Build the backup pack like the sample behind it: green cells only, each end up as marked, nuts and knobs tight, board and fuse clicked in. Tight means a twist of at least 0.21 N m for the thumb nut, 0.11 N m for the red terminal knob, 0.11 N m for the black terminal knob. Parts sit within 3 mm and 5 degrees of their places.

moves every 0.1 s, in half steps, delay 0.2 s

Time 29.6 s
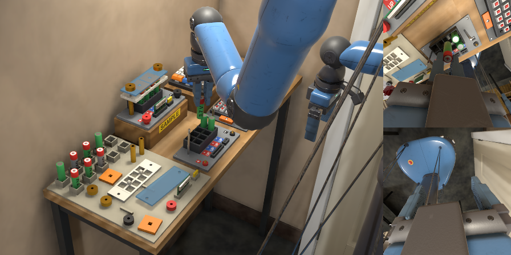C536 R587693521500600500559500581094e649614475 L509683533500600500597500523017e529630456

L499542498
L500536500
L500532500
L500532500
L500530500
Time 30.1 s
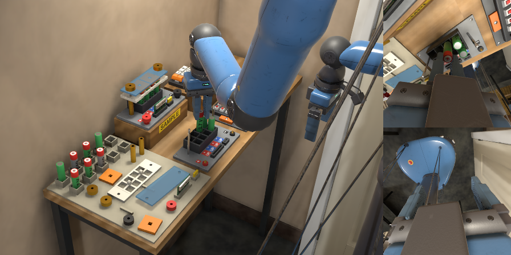C536 R587693521500600500559500581094e649614475 L509694533500600500597500523017e529630455

L500522500
L500510500
L500502500
L500500500499500498500
hold
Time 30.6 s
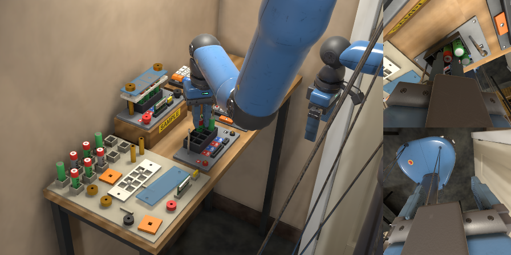C536 R587693521500600500559500581094e649614475 L509699533500600501597500523017e529630456

hold
L502500499500500500510
L502500499500500500506
hold
hold
L500498500
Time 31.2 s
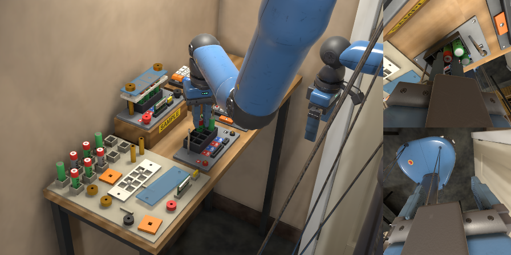C536 R587693521500600500559500581094e649614475 L509699533500600500597500523017e529630456

L500488500
L496476498500500500506
L482466489500496500500
L462464478500490500500
L441474465500484500500
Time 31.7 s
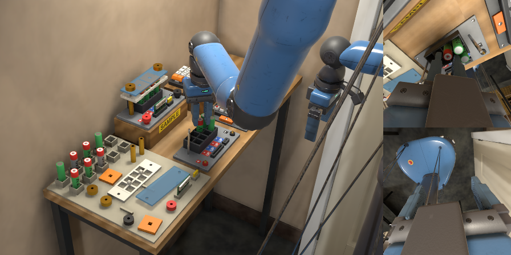C536 R587693521500600500559500581094e649614475 L508695532500600500597500523023e529630455

L425486453500478500500
L416494449500474500500
L416498449498472501500
L417500448498470501500
L417500448500468500500
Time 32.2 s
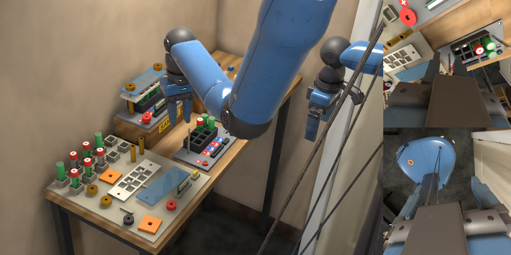C536 R587693521500600500559500581094e649614475 L489690521501600501591499542029e524632449

L417500451500468500500
L417500451499468503500
L416500449499468503500
L417500448498470501500
L416498449498472501500
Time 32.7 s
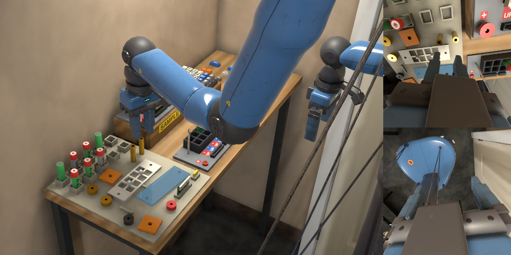C536 R587693521500600500559500581094e649614475 L466690507500600501574499567029e517631446

L419498451500474500500
L427498456500478500500
L440498463499484503500
L456498472499492503500
L474500483500496500500
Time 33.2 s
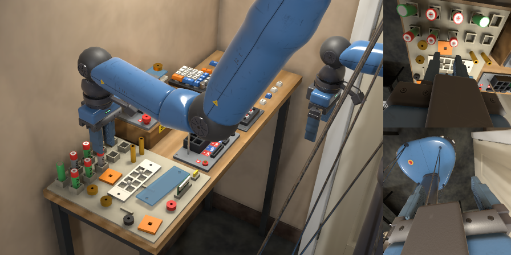C536 R587693521500600500559500581094e649614475 L444690493500600500556499583029e507628445

L487500494
hold
hold
L502506499
L502514499
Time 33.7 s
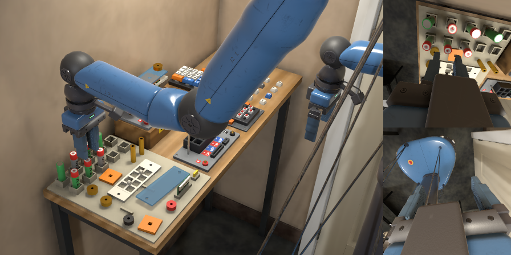C536 R587693521500600500559500581094e649614475 L439690490500600500553500585029e505627445

L502520499
L502524499
L502526499
L502524499
L500520500
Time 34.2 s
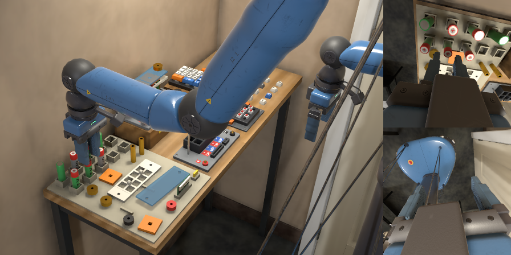C536 R587693521500600500559500581094e649614475 L439696490500600500553500585029e505627445

L500516500
L500508500
L500502500
hold
L500500500498500501484
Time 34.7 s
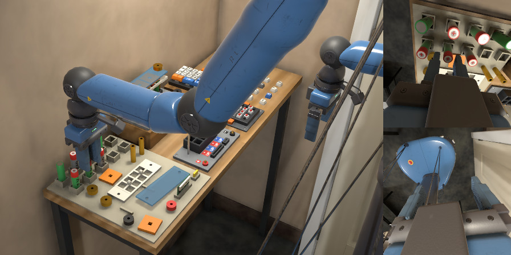C536 R587693521500600500559500581094e649614475 L439699490500600500553500585029e505627446

hold
hold
hold
hold
hold
hold
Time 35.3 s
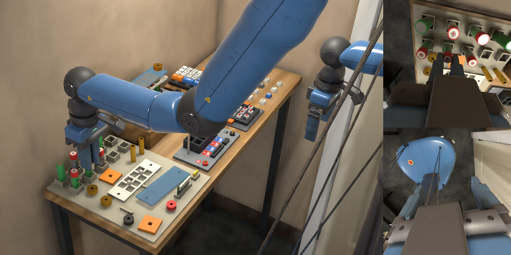C536 R587693521500600500559500581094e649614475 L439700490500600500553501585017e505627446

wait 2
L500486500
L503468501
L513450506500504500500
L529438515500510500500
L556444530500518500500
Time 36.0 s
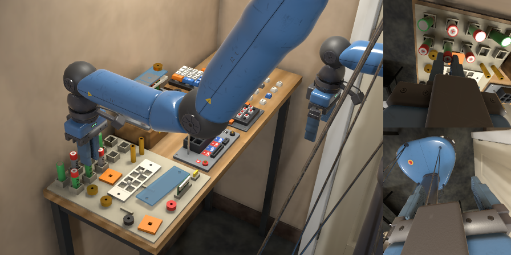C536 R587693521500600500559500581094e649614475 L440695490499600500553501585017e505627445

L582458543500524500500
L592472549500528500500
L593480551501530497500
L593484551501532497500
L593484551500534500500
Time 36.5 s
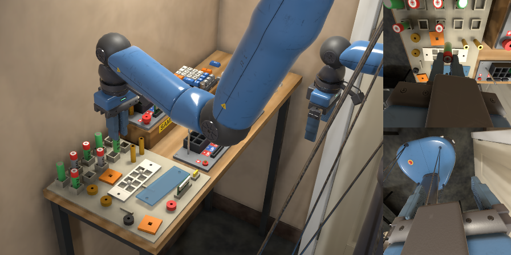C536 R587693521500600500559500581094e649614475 L462682502499600500572501569017e517631444

L593484551500536500500
L593482551500536500500
L593484551500534500500
L595484550501532497500
L593484551501528497500
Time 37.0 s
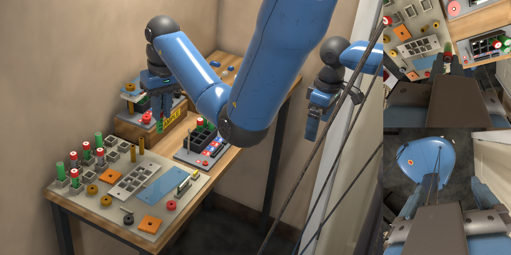C536 R587693521500600500559500581094e649614475 L488678516498600500591502542017e525633446

L590488550500524500500
L583502545500516500500
L570514538502510499500
L544522525
L519524510
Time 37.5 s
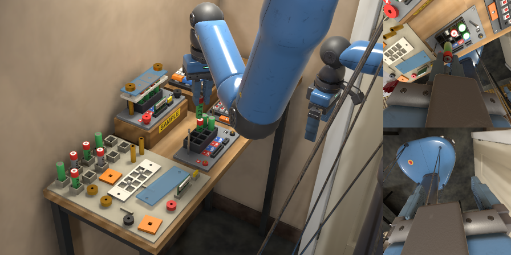C536 R587693521500600500559500581094e649614475 L511677528499600500597501523017e531631452

L505516501
hold
hold
hold
L500508500
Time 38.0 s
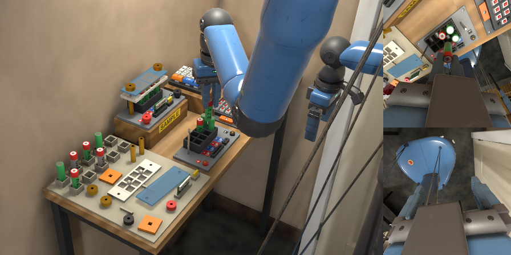C536 R587693521500600500559500581094e649614475 L514680530499600501597501523017e531631452

L498520501
L497534499498500501500
L499544498
L500542500
L500534500
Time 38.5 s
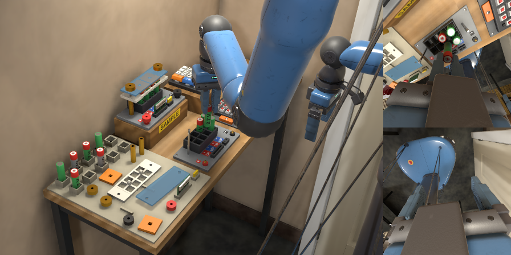C536 R587693521500600500559500581094e649614475 L514686530499600500597501523017e531631452

L500532500
L500534500
L500530500
L500522500
L500512500
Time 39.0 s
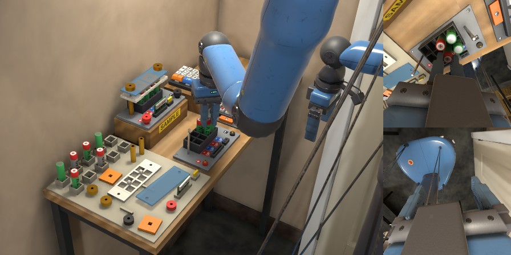C536 R587693521500600500559500581094e649614475 L514697530499600500597501523017e531631452

hold
hold
L500500500500500500510
L500500500500500500506
hold
hold
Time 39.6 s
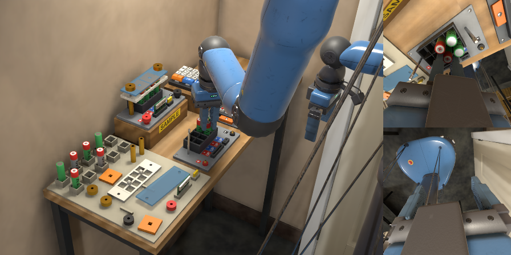C536 R587693521500600500559500581094e649614475 L514699530499600500597501523018e531631452

L500492500
L500482500
L488470495500498500506
L466462485500492500500
L442468475500484500500
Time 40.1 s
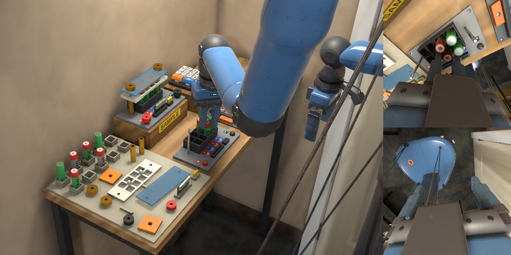C536 R587693521500600500559500581094e649614475 L513696530499600500597501523023e531632451

L421482467499476498500
L409492465499470498500
L403496468500468500500
L404498472501466502500
L407500477500464500500
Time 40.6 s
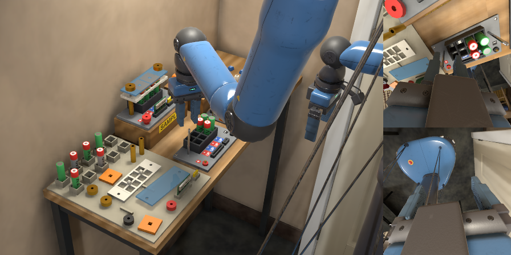C536 R587693521500600500559500581094e649614475 L494690522500600500590500543029e525632449

L407500482500464500500
L403498486500464500500
L401500492498466501500
L400500497498468501500
L403498500500472500500
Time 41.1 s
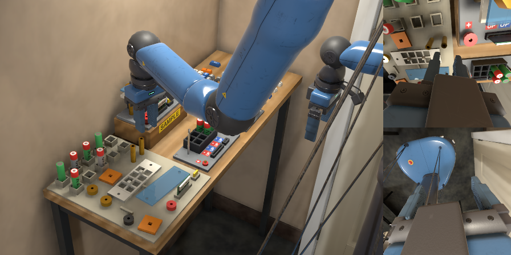C536 R587693521500600500559500581094e649614475 L467690517500600500570500571029e513628454

L413498501501478502500
L434498501501484502500
L457498501
L478498501500496500500
L491498500
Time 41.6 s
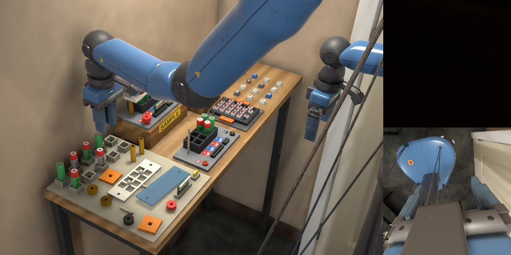C536 R587693521500600500559500581094e649614475 L444690517500600500554500584029e499619461

hold
hold
L502506499
L502514499
L502522499
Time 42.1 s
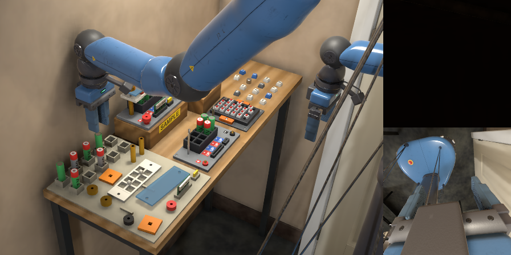C536 R587693521500600500559500581094e649614475 L442690517500600500553500585029e498618462

L502524499
L502524499
L500524500
L500520500501500502500
L500514500
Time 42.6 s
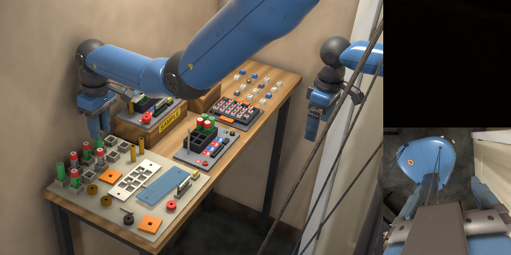C536 R587693521500600500559500581094e649614475 L442697516500600500553500585029e497617463

L502508499
hold
L500500500
L500500500500500500484
hold
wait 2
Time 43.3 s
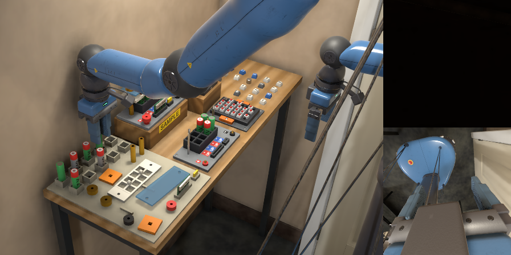C536 R587693521500600500559500581094e649614475 L442699516500600500553500585029e497617463

hold
hold
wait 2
L500488500
L500472500
L504448500500504500500
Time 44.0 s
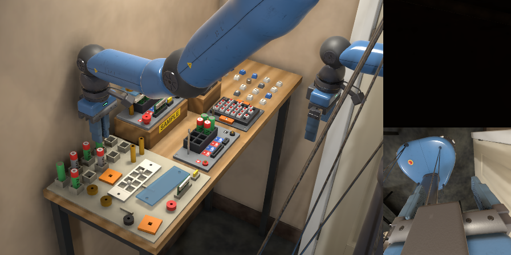C536 R587693521500600500559500581094e649614475 L442699516500600500553500585017e497617463

L513432499500510500500
L540432498500518500500
L568440498500526500500
L588462496497532499500
L599484496497536499500
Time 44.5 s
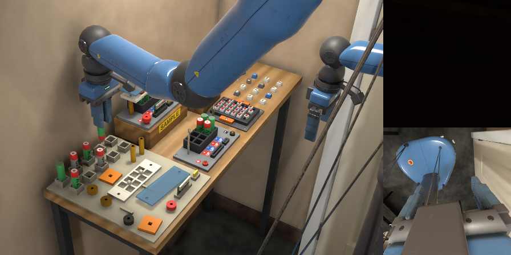C536 R587693521500600500559500581094e649614475 L448684516499600501561500579017e506624457

L599496501499536498500
L595500508500536500500
L594502516500536500500
L595502522499536498500
L595500529501536497500
